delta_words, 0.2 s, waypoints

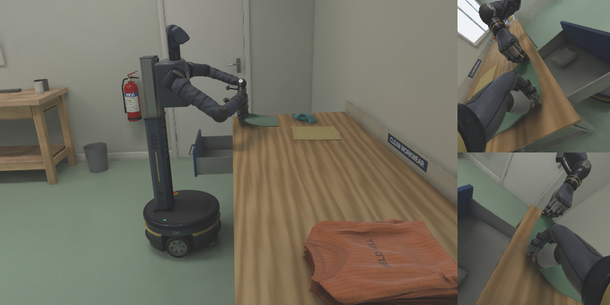R 46 645 2397, 0 99 13, 2 -13 99, 0, tips 16 42 122, 21 57 125, 4 56 125, -12 53 122, -28 54 109. L 57 644 2608, 0 99 -12, 1 12 99, 0, tips 16 -47 121, 21 -56 124, 4 -55 124, -12 -53 122, -27 -55 110. Base. Camera 1490, -2 34 94, 100 4 0

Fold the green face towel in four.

R right 1 up 12 near 2 tipaway 0t501513495i500491497m500495499r500498500l500498500 L right 1 up 12 tipnear 1t501493497i500504499m500502499r500500500l500500500 B500500500
